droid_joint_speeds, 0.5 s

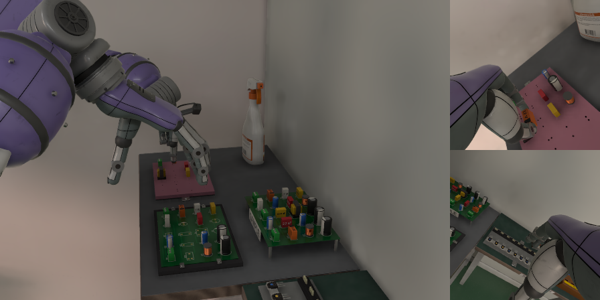R joints 158 65 -73 120 -88 100 -126, 459 -238 285, 0 0 -100, 100 0 0, 96, tips 15 -12 123, 21 106 124, 4 106 125, -13 107 122. L joints 159 55 -121 115 78 -107 138, 498 328 82, 0 1 -100, -8 -100 -1, 9, tips 15 -30 124, 15 -64 125, 6 -44 66, -10 -41 58. Torso joints 224. Base. Camera 467 -822 546, 14 92 -37, 99 -15 -1

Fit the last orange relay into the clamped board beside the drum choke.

[-0.01, 0.00, 0.00, 0.01, 0.00, -0.01, 0.00, 0.00, 0.000, 0.000, 0.000, 0.000, 0.000, 0.000, 0.000, 0.000, 0.000, 0.000, 0.000, 0.000, -0.12, 0.00, 0.26, 0.41, -0.31, 0.28, -0.67, 1.00, 0.000, 0.000, 0.000, 0.000, 0.000, 0.000, 0.000, -0.002, -0.004, 0.000, -0.002, -0.002, 0.003, 0.000, 0.000, 0.000]
